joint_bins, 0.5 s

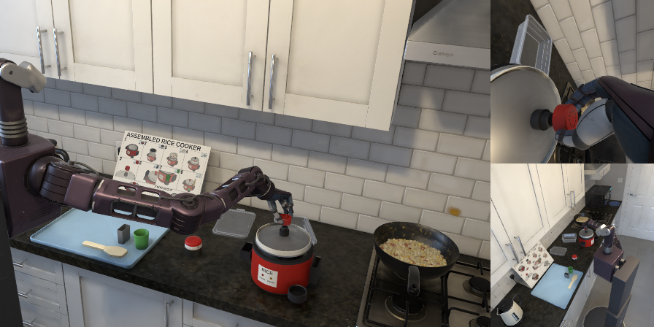R joints 63 56 -52 63 43 -56 -4, 617 -502 240, 5 -49 -87, 100 4 3, 33, tips 13 17 104, 20 63 105, 6 63 105, -8 35 48, -18 34 43. Torso joints 854. Base. Camera -551 -1122 991, 76 51 -40, 57 -82 5

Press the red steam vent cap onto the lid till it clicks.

126 127 128 123 131 131 126 54 130 142 119 127 121 125 127 121 124 128 128 128 128 129 128 128 128 128 128
